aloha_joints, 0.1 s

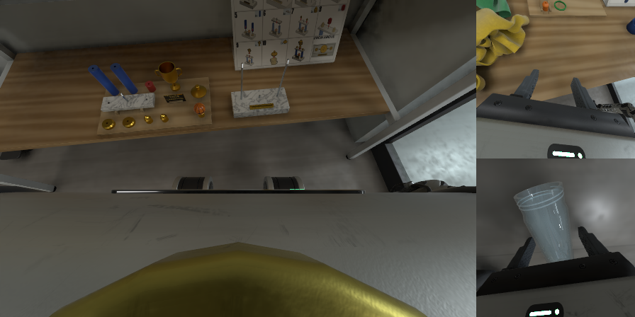R joints 20 32 -125 43 -103 12 -154, 82 -373 21, -21 -6 -98, 28 -96 0, 85. L joints 139 66 -69 123 112 -99 50, 312 216 903, 69 -21 -70, -29 -96 0, 64. Torso joints 8. Base. Head 0 69. Camera 96 0 855, 36 0 -93, 0 -100 0
[2.435, 1.146, -1.210, 2.153, 1.957, -1.727, 0.875, 0.58, 0.357, 0.563, -2.185, 0.754, -1.790, 0.217, -2.682, 0.77, 0.008, 0.000, 0.000, 0.000, 0.001, 1.200]

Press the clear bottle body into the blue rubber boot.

[2.434, 1.146, -1.210, 2.153, 1.957, -1.727, 0.875, 0.58, 0.355, 0.563, -2.182, 0.752, -1.778, 0.216, -2.689, 0.77, 0.008, 0.000, 0.000, 0.000, 0.001, 1.200]
